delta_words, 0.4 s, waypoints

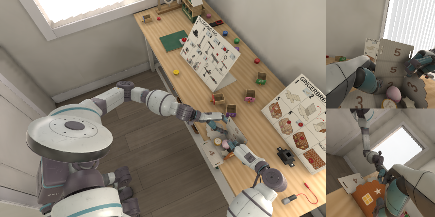R 280 1072 396, -6 81 58, -61 -49 62, 25, tips 24 27 133, 25 89 135, 9 54 93. L 247 1101 500, 53 63 -57, -84 36 -40, 0, tips 24 -65 148, 30 -86 154, 6 -80 154. Base. Camera 1915, -7 85 52, 100 9 0

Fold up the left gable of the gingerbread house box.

R right 0 close 4t500504500i500497500m500500500 L left 1 up 5 away 9 tipnear 1 tipleft 3 open 13t498515502i500492500m500494500 B500500500
